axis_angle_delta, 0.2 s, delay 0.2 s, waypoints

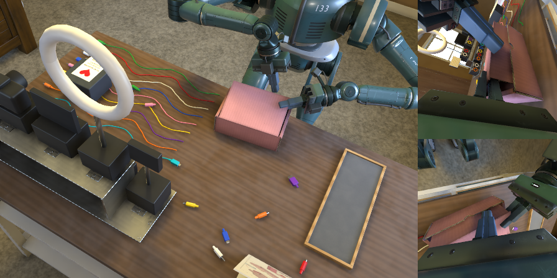R 380 26 120, 8 37 -93, -3 93 37, 0. L 425 72 103, 59 -78 -19, -29 1 -96, 6. Base. Camera 1312 189 1007, -57 -23 -79, -44 89 6

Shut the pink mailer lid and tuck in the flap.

right position: 4.0 -3.3 2.9; rotation: 0.28 0.32 -0.90 0.1
left position: 0.0 0.0 -0.1; rotation: -0.31 0.95 -0.08 0.8; gripper: 0.0
base: -0.1 0.0 0.0
